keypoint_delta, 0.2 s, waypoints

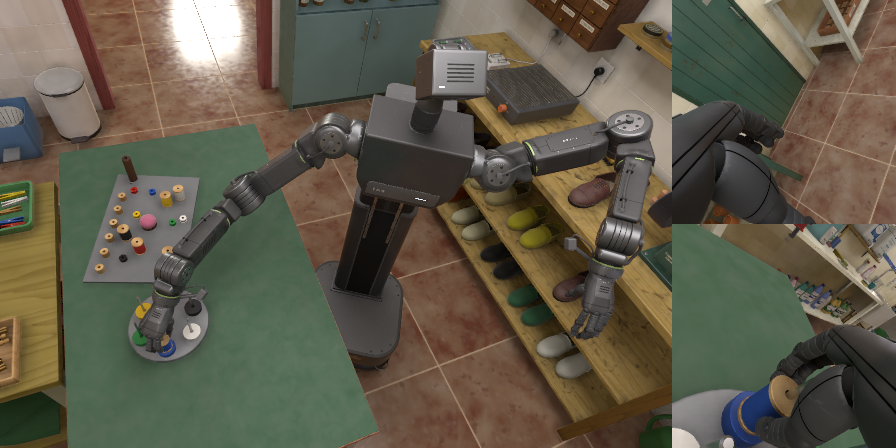R -303 1089 412, -5 99 -13, -33 -14 -93, 27, tips 13 18 104, 20 57 105, 6 58 105, -9 35 47, -18 35 42. L 640 823 420, 0 100 0, 18 0 98, 81, tips 13 10 103, 18 -89 104, 3 -90 105, -11 -90 102, -24 -88 86. Base. Camera 1156, 10 79 60, 99 -12 0

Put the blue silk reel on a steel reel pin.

R500501500495497486505501514t500506499i500498500m499497499r500500500l500500500 L500500500499500500499500500 B500500500
